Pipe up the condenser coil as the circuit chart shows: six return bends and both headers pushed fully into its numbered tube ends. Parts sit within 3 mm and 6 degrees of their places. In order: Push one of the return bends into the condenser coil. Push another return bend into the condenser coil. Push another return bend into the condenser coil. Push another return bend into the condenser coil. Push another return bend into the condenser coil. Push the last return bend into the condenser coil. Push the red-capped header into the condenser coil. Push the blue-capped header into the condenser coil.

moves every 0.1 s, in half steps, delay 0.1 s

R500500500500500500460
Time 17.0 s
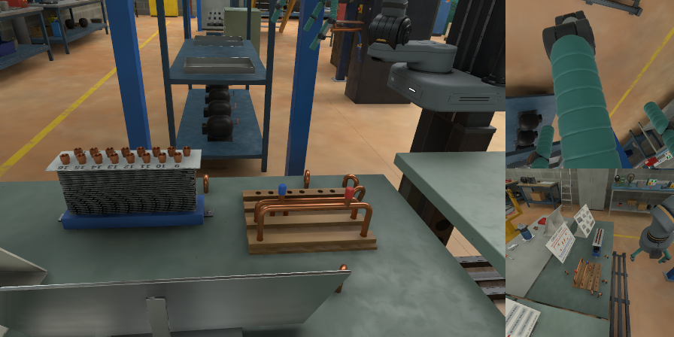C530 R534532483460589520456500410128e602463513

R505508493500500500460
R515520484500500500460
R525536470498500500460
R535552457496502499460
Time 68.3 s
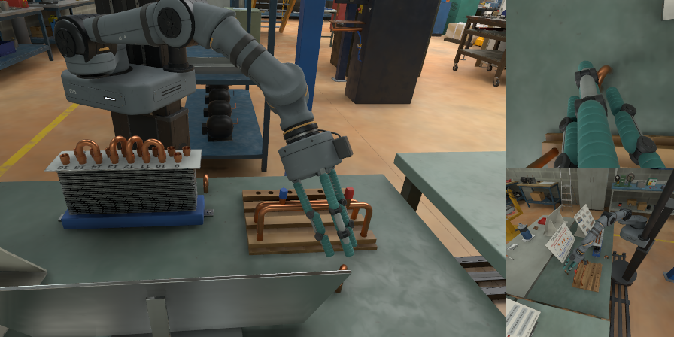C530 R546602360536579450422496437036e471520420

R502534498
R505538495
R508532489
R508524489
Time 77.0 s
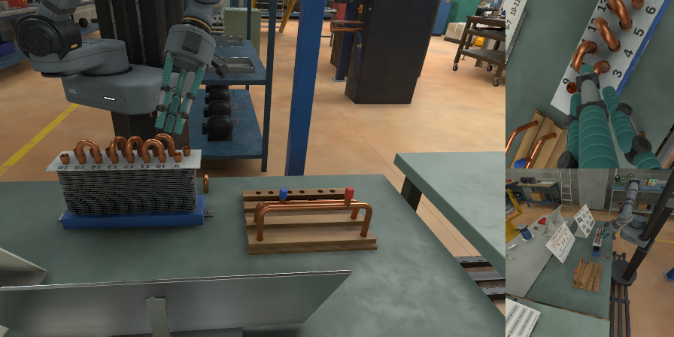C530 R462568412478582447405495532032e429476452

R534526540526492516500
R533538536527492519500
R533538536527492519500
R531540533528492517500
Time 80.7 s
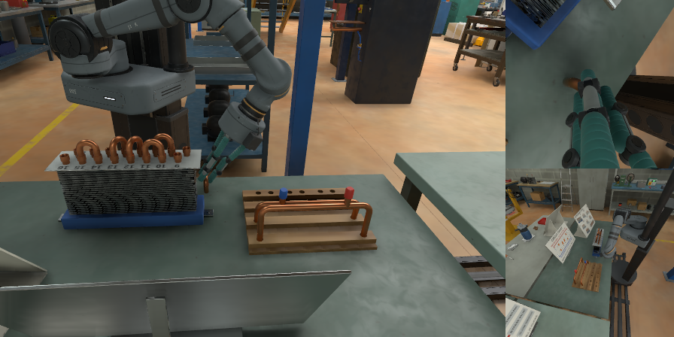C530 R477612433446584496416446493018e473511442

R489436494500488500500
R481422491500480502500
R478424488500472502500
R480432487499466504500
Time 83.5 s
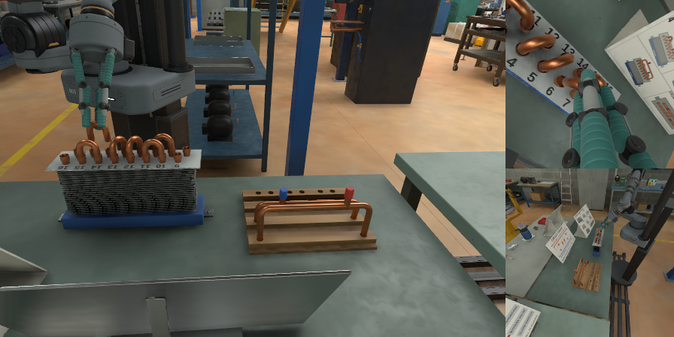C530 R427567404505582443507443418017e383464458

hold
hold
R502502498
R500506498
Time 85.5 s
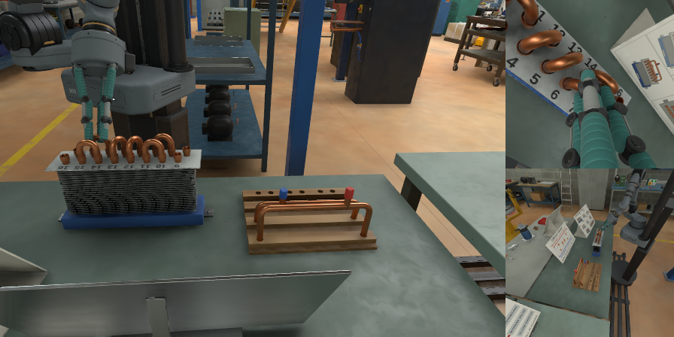C530 R427573404506581442506442419017e388466458

R500500502500500500510
R502500502500500500507
hold
hold
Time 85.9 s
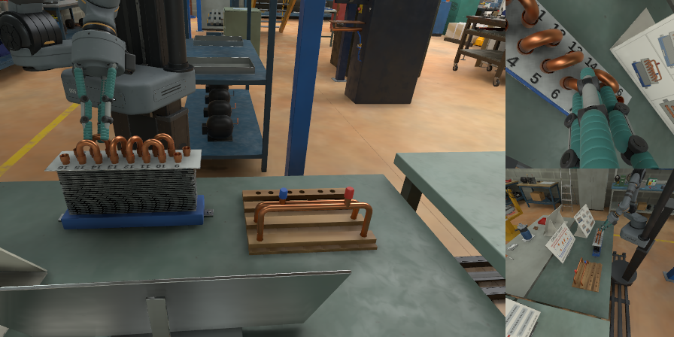C530 R427573404506581442506442419022e388466459

hold
hold
R498484510
R501466518500500500514
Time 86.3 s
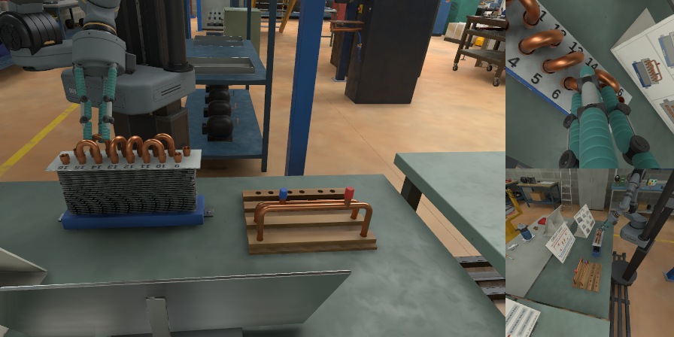C530 R427572404506581442506442419024e389466458

R524454516
R551450508
R578464494504502501500
R596480483506500501500
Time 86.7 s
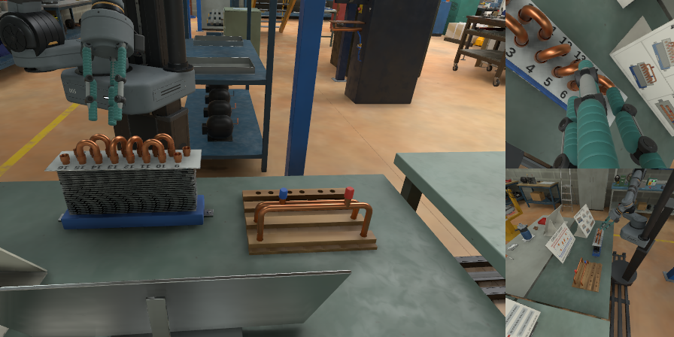C530 R434562407507582443506442418038e385464459

R603490476506500501500
R603494474506500501500
R601496473506500501500
R601498473504500501500
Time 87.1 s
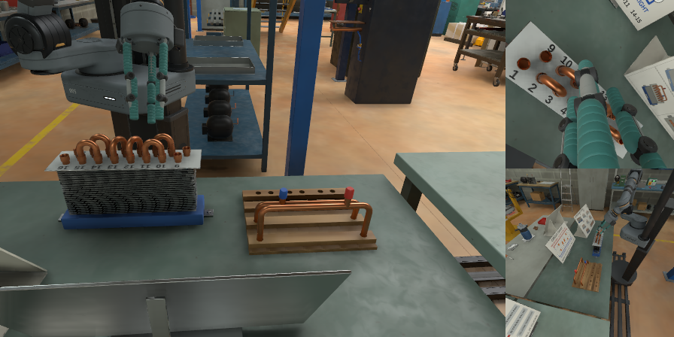C530 R457560403505585448506448415038e401467452

R602500472504498499500
R602502472504498499500
R601506473506498499500
R601508473506500499500
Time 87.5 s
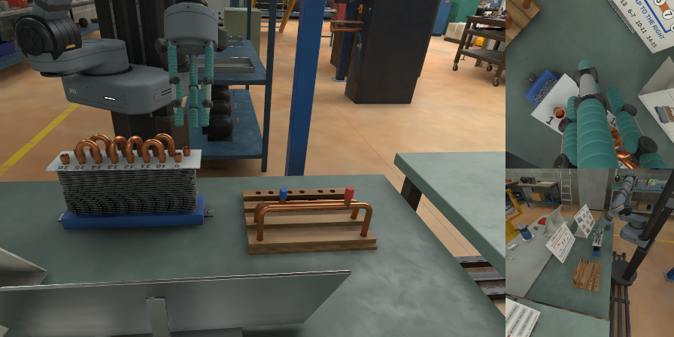C530 R479561397504588452507452412039e421472445

R602512472504500499500
R601518473504498499500
R599524473504498499500
R597528473504498499500
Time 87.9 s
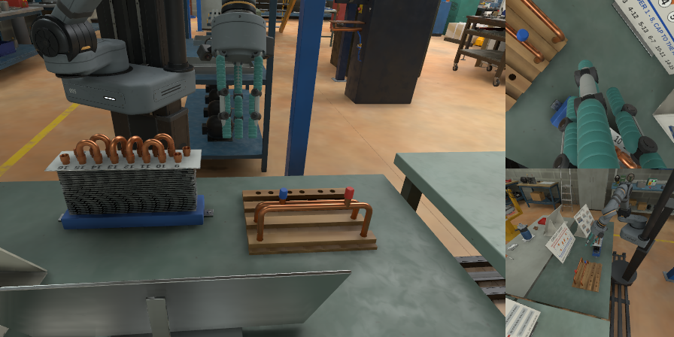C530 R502564392503590458508457410038e442480439

R595534473506500499500
R593538474504500499500
R591546476504498499500
R587552475502498498500
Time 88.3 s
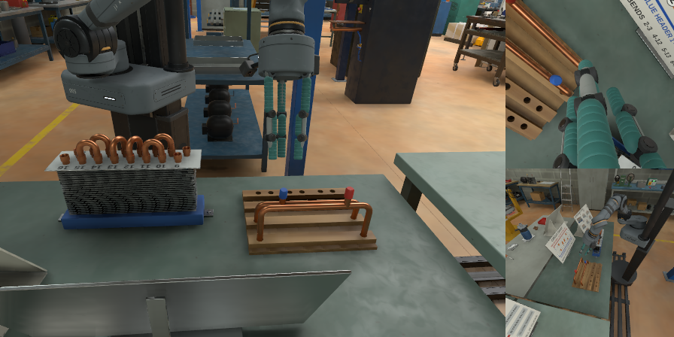C530 R523572387502593463508463408039e463492433

R572556477500500498500
R557556483500500498500
R536548489
R517536493
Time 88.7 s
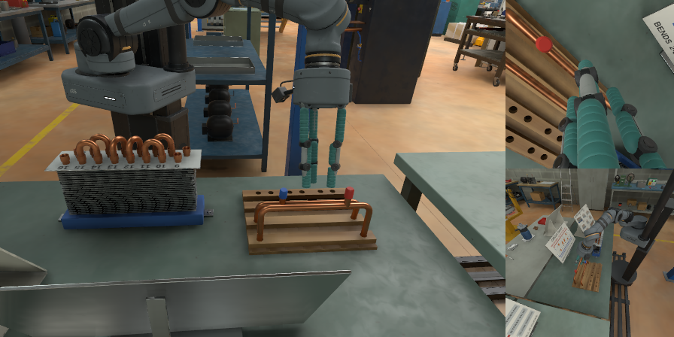C530 R536583383502594465508465407038e480508431

R505518495
hold
hold
hold
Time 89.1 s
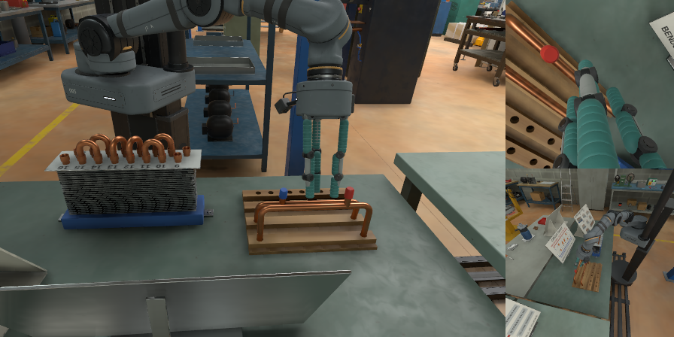C530 R538588383503593464508464407038e482511430

R500518498
R500534498
R501540496
R501534494
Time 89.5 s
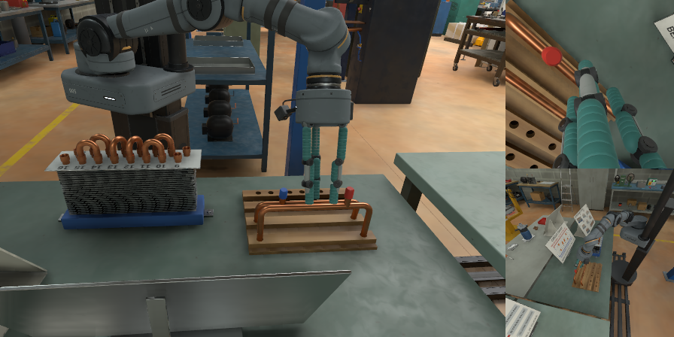C530 R539592382503593464508464407038e482513430

R501526494
R501518494
R501508496
hold
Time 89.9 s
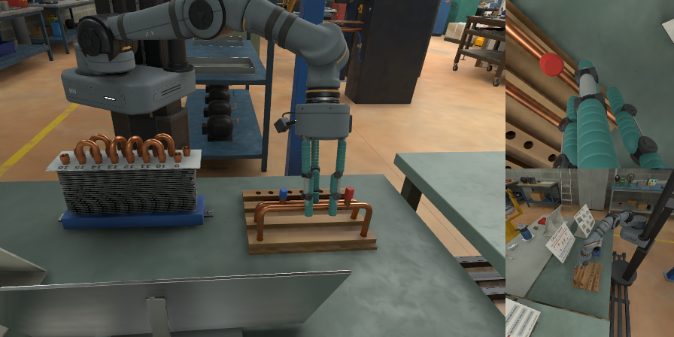C530 R539598381503593464508464407039e483517429

hold
R500500500500500498474
hold
hold
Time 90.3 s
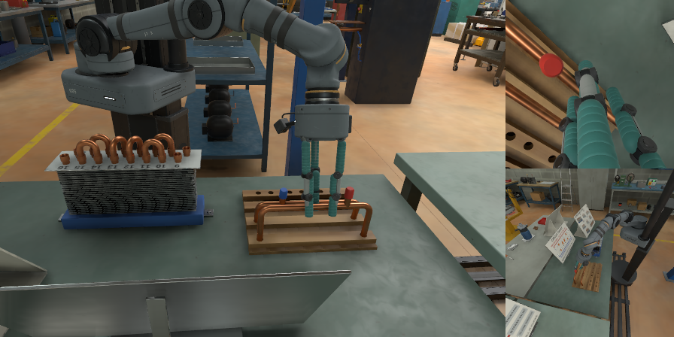C530 R539598381504593464508464407035e483517429

hold
hold
hold
hold
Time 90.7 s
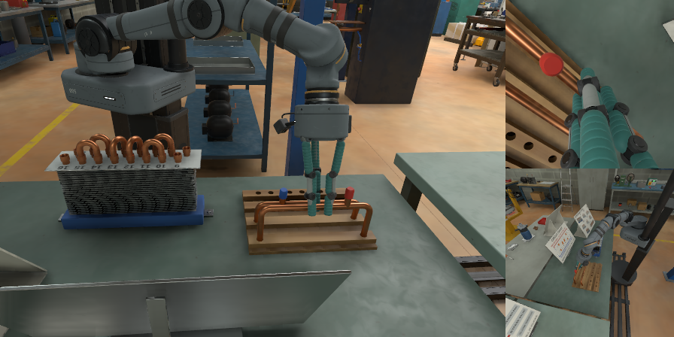C530 R539598381504593464508464407021e482517429

hold
R500482500
R498460500e494484501
R488436502
R475420504
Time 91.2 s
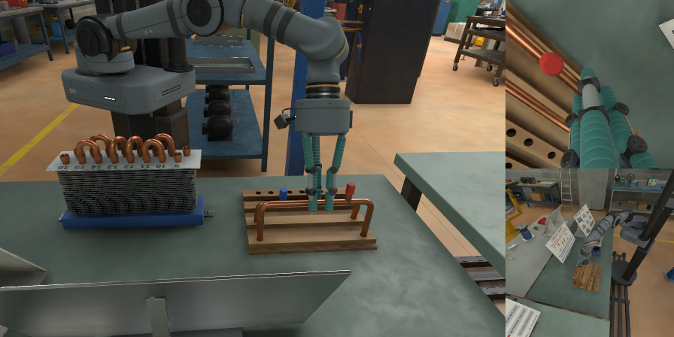C530 R539594381504593464508464407020e482515429

R458414508
R444416509500500502500
R434420510
R429424513
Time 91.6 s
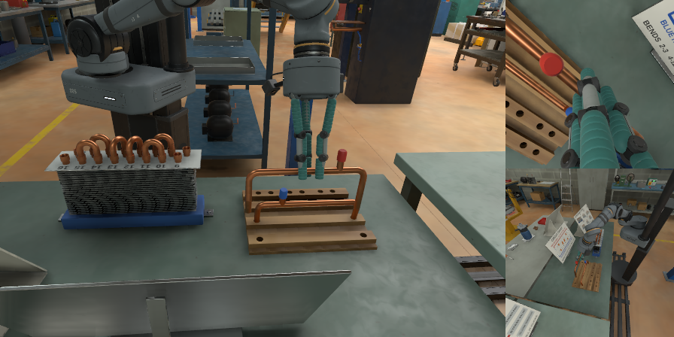C530 R530576382504593464508464407020e472501430

R423430514
R419436515
R415442515
R410448516
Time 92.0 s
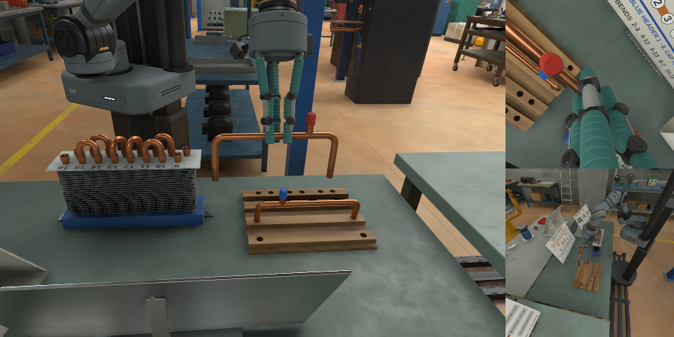C530 R514560385505593463508463407020e456486432

R406458518
R402466519
R400472517
R400478519
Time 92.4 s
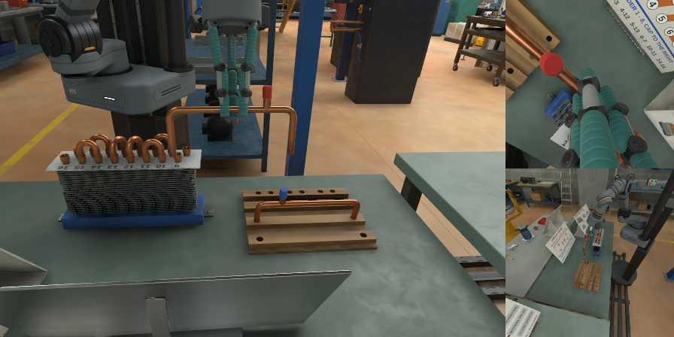C530 R494550388505593463508463407020e436475436

R398484518
R398488518
R398492518500500500500
R396498518
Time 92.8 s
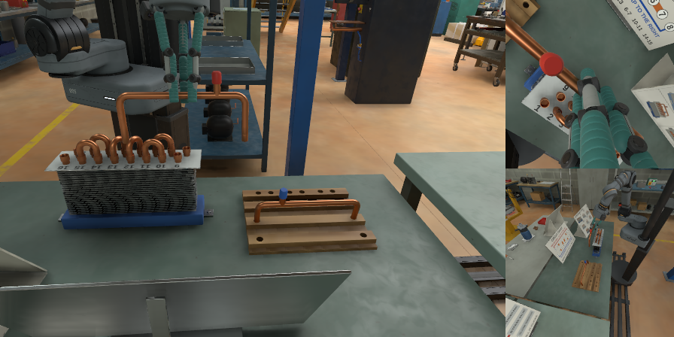C530 R471547392504593463508463407020e415468442

R396500520
R402504519
R417518515
R435534512
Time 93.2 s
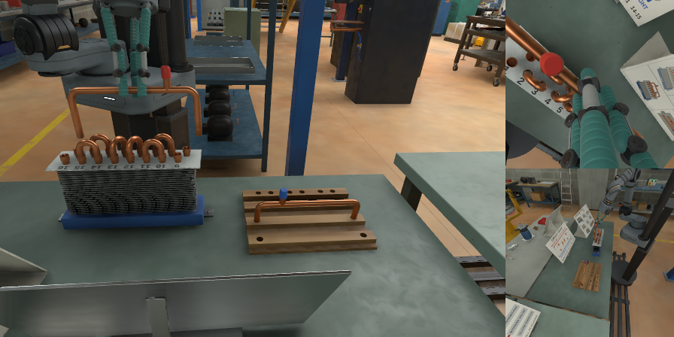C530 R451546395505593463508462408020e394464449

R465538507
R488534502
R498520500
R500506500
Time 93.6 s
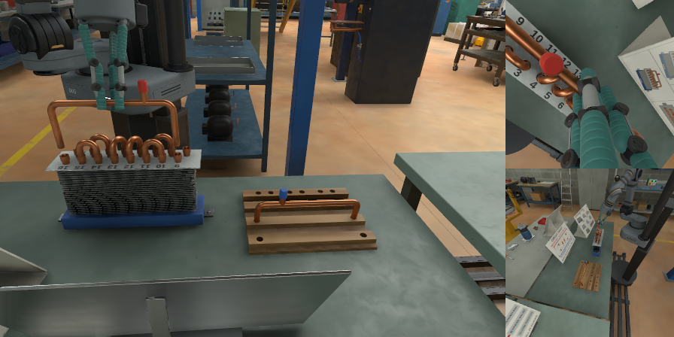C530 R440553397505593463508463408020e389463451

hold
hold
hold
R500504500
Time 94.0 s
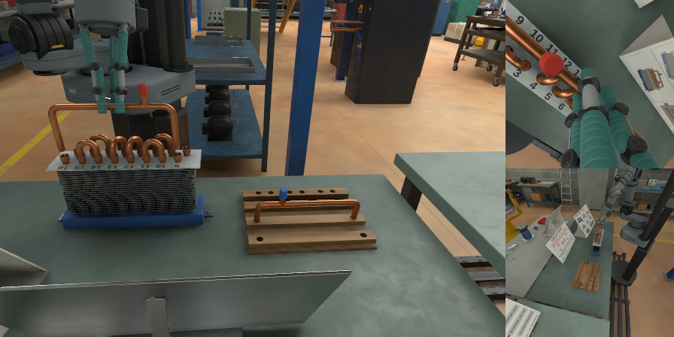C530 R440555397504593463508463407020e389463451

R500508502
R499510504
R500510502
R500510500
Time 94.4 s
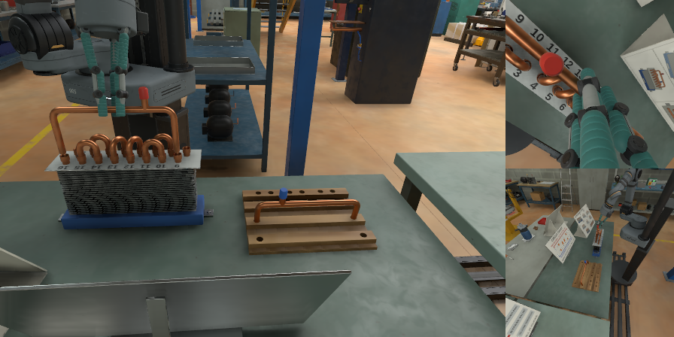C530 R440557398504593463508463407020e390464451

R500510500
R502510500
R500510500
R500512500
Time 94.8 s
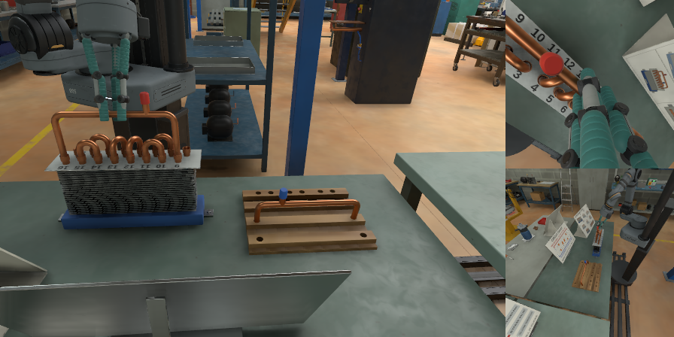C530 R440559398504593463508463407020e391464450

R500510500
hold
hold
R500500500500500500500
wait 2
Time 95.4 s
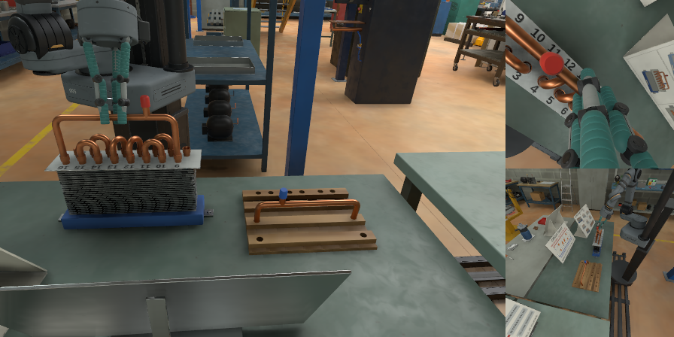C530 R440561397504593463508463408020e391464450

hold
R500500500500500500510
R500500500500500500507
hold
hold
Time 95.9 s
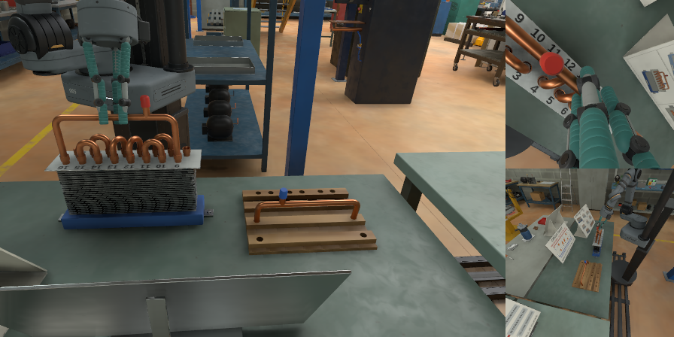C530 R440561397504593463508463408027e391464450

hold
hold
R499486506
R500466514502500500511
R508442515
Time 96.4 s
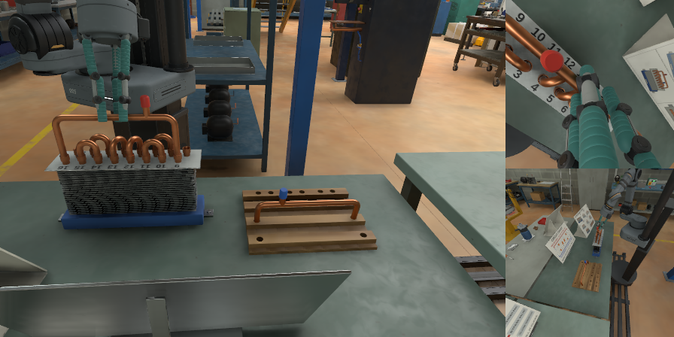C530 R440558398504593463508463408027e390464451

R520426511
R546428505
R571440499502500500500
R590458492504500503500
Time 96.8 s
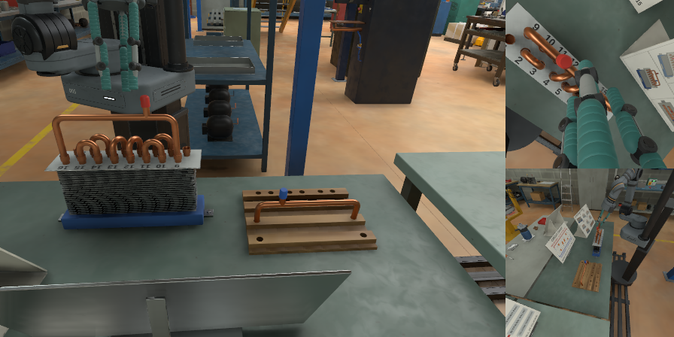C530 R446543401505593464508464407038e389463452

R599474489504500503500
R603486490504502501500
R605496490504500501500
R603506490502500500500
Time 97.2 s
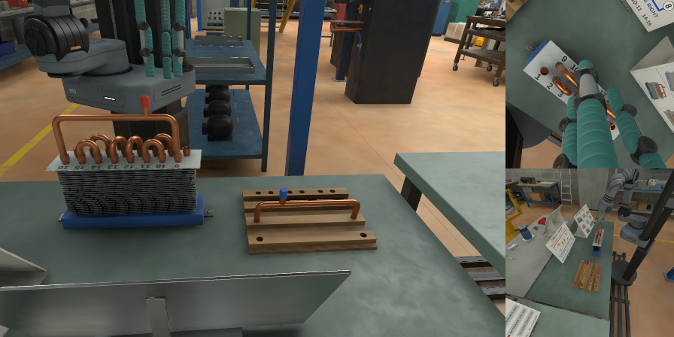C530 R468538399504595468508468406038e408465445

R603514488502500500500
R601522490502500498500
R599532491502498498500
R595540491502498498500
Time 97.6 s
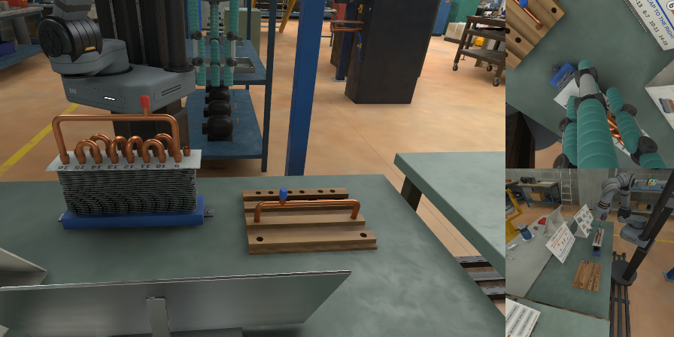C530 R487541398503596471508471405038e430471440

R591548490502500498500
R584558491504500499500
R580564492
R576570492502498498500
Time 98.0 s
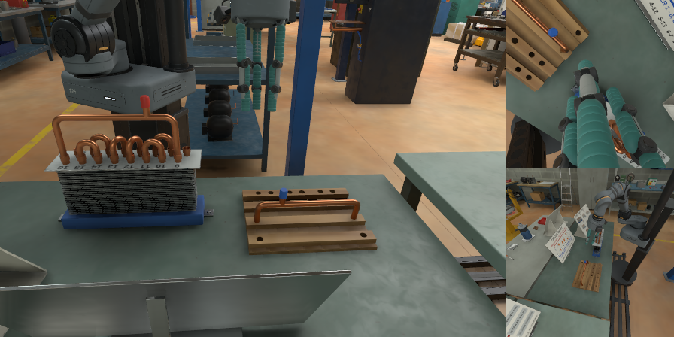C530 R509553396502597475508475404038e450480435

R572576493504500499500
R566580492504500499500
R562582492
R558586493502500498500
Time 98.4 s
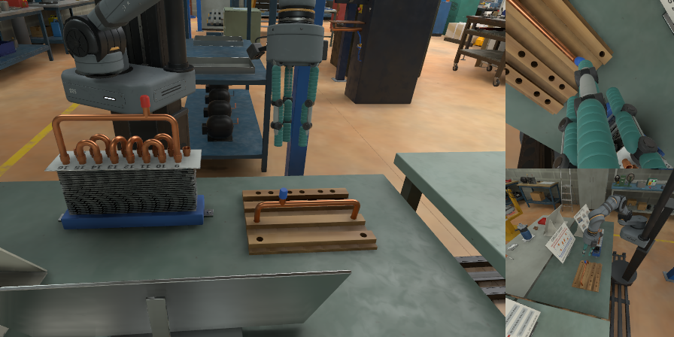C530 R525569395501598478509478403038e467493432

R553588496
R543584495500498498500
R533574495
R519556497e515548494
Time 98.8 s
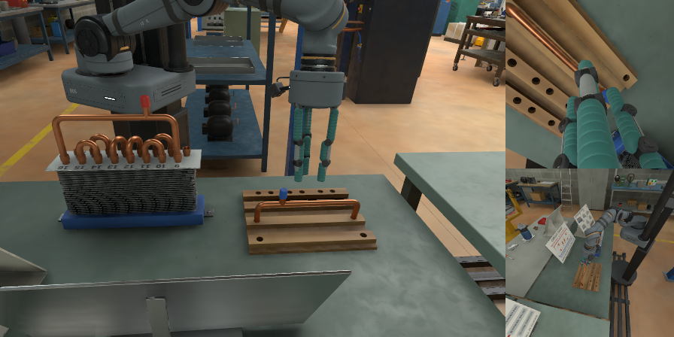C530 R535588395500598480509480402038e479507431

R511540498e503534496
R503522496500500498500e501512496
Re496502497
hold
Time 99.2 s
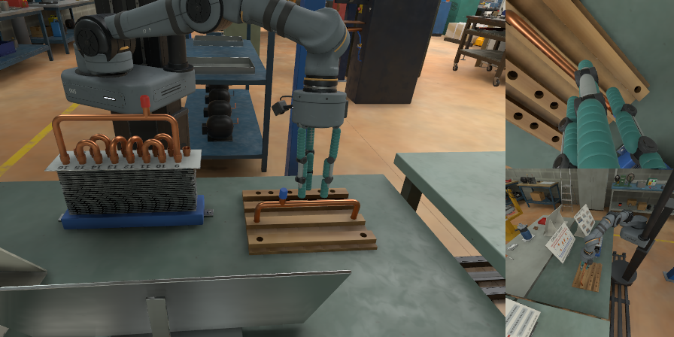C530 R537595394501598480509480402038e482514430

hold
R502516502500500498500
R502534502
R500538500
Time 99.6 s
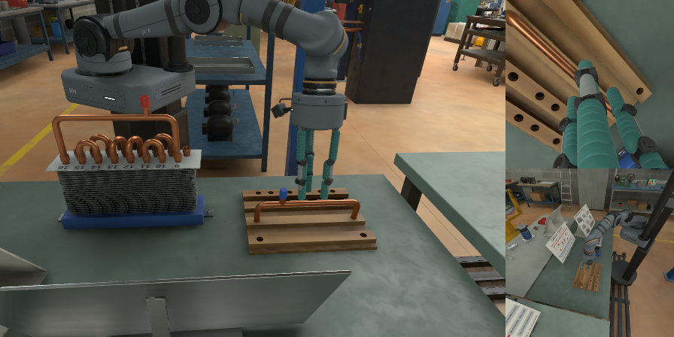C530 R537598394502598480509480402038e481515430

R501534496
R501526496
R501518496
hold
